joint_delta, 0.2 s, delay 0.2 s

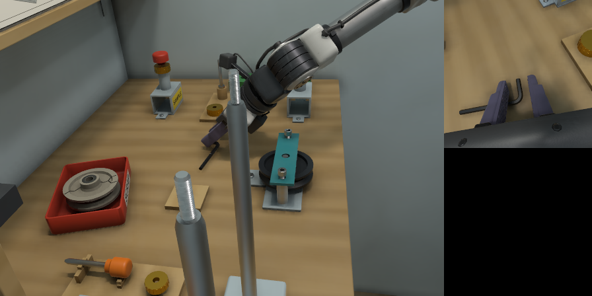R joints 40 97 -114 96 47 -38 -109, 916 80 20, 69 18 -70, 24 -97 0, 28. Torso joints 610. Base. Camera 458 613 421, 54 -66 -52, -80 -59 -8

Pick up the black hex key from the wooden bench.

R499491498496488501504472 B500500500
